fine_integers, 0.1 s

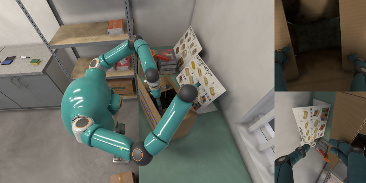R 591 -59 407, 31 61 -73, -77 -28 -57, 48, tips 0 -34 145, 12 29 146, -12 33 147. L 428 -35 290, 15 1 -99, 14 -99 1, 126, tips 0 80 141, 12 -79 142, -12 -84 139. Base. Camera 353 -531 1015, -6 63 -78, 100 -1 -9
59087,-5931,40672,-20516,12171,572,4799,0,-3438,14545,1152,2862,14634,-1151,3281,14671,42837,-3471,28956,31211,2266,2336,12610,0,8013,14057,1151,-7896,14190,-1152,-8356,13946,0,0,0

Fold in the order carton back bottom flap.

58609,-6741,36704,-21190,13126,1707,5328,0,-3437,14549,1151,3962,14734,-1151,3283,14713,42921,-3342,28669,31271,2245,2327,12610,0,8513,13857,1152,-8496,13890,-1151,-8556,13846,6,0,1
